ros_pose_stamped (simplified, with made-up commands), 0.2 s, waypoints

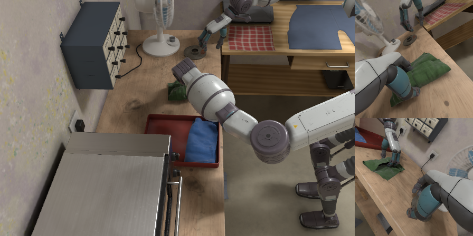R 687 -381 905, 16 7 -99, 89 42 17, 54, tips 21 21 153, 30 95 154, 6 96 154. L 783 -99 844, -1 0 -100, -15 99 0, 37, tips 22 -30 153, 30 -87 154, 6 -87 154. Base. Camera 700 984 1855, 9 -67 -74, -100 -9 -4
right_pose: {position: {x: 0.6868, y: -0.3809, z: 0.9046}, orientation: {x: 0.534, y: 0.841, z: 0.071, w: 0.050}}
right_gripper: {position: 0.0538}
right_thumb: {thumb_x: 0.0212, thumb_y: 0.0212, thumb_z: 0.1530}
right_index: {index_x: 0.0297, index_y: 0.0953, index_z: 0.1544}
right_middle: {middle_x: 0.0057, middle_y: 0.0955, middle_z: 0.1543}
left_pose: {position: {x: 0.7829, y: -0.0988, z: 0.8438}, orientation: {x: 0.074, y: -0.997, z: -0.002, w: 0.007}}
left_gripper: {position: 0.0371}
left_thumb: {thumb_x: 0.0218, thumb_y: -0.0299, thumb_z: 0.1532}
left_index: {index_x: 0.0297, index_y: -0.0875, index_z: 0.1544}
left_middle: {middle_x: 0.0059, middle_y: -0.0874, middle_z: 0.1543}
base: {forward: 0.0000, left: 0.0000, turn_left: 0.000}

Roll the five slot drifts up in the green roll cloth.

right_pose: {position: {x: 0.6869, y: -0.3810, z: 0.9047}, orientation: {x: 0.533, y: 0.842, z: 0.069, w: 0.048}}
right_gripper: {position: 0.0541}
right_thumb: {thumb_x: 0.0213, thumb_y: 0.0209, thumb_z: 0.1530}
right_index: {index_x: 0.0297, index_y: 0.0954, index_z: 0.1544}
right_middle: {middle_x: 0.0057, middle_y: 0.0956, middle_z: 0.1542}
left_pose: {position: {x: 0.7815, y: -0.0928, z: 0.8425}, orientation: {x: 0.115, y: -0.993, z: -0.002, w: 0.007}}
left_gripper: {position: 0.0224}
left_thumb: {thumb_x: 0.0226, thumb_y: -0.0411, thumb_z: 0.1510}
left_index: {index_x: 0.0296, index_y: -0.0796, index_z: 0.1528}
left_middle: {middle_x: 0.0061, middle_y: -0.0841, middle_z: 0.1529}
base: {forward: 0.0002, left: 0.0000, turn_left: 0.000}
